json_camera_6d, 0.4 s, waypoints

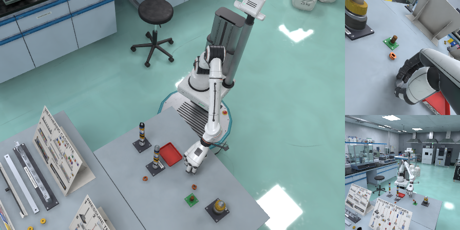R 135 313 1935, -7 54 84, -66 61 -45, 22, tips 22 43 176, 34 86 178, 9 86 178, -14 57 92, -30 56 83. Base. Camera 1805, 8 -54 -84
{"arm": {"position": [0.135, 0.313, 1.935], "rotation": [0.751, 0.582, -0.314, -0.657, 0.606, -0.449], "gripper": 0.022, "thumb": [0.022, 0.043, 0.176], "index": [0.034, 0.086, 0.178], "middle": [0.009, 0.086, 0.178], "ring": [-0.014, 0.057, 0.092], "little": [-0.030, 0.056, 0.083]}, "base": [0.000, 0.000, 0.000]}

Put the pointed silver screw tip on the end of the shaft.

{"arm": {"position": [0.110, 0.257, 1.885], "rotation": [0.833, 0.495, -0.248, -0.549, 0.679, -0.488], "gripper": 0.007, "thumb": [0.023, 0.056, 0.173], "index": [0.033, 0.079, 0.176], "middle": [0.009, 0.080, 0.175], "ring": [-0.014, 0.057, 0.085], "little": [-0.029, 0.057, 0.077]}, "base": [0.000, 0.000, 0.000]}
